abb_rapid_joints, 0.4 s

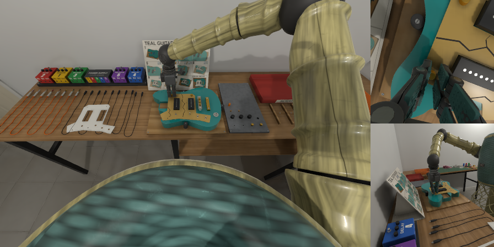R joints 114 4 55 91 -62 -60 148, 717 162 86, 0 0 -100, -97 -23 0, 15. Torso joints 648. Base. Head 7 55. Camera 121 8 635, 57 7 -82, 12 -99 0
MoveAbsJ [114.4,4.2,55.4,91.0,-62.1,-60.2,148.3], vmax, fine, tool0;
g_MoveTo 14.6;
Set_torso [647.6];
Set_base [0.0,0.0,0.0];
Set_head [6.8,55.0];

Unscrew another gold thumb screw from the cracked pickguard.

MoveAbsJ [116.6,2.2,51.8,90.8,-58.4,-57.0,157.0], vmax, fine, tool0;
g_MoveTo 0.0;
Set_base [0.2,0.0,0.0];
Set_head [6.8,54.9];
